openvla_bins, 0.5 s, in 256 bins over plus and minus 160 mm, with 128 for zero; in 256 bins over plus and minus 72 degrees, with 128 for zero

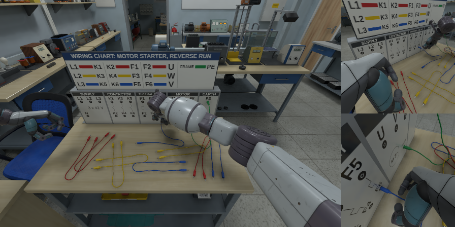R -72 51 951, -50 41 76, 86 30 40, 13, tips 23 34 133, 27 81 136, 9 54 87. L -543 97 686, 47 78 41, -34 59 -73, 13, tips 24 -35 133, 26 -82 136, 8 -54 93. Base. Head 0 38. Camera 1520, 0 -79 -62

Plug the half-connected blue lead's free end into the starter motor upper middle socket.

99 155 102 134 92 75 26 128 129 128 128 128 128 128 128 131 128 128 128 128 128 128 27 128 128 128 128 128 128 128 128 128 128 128 128 128 128
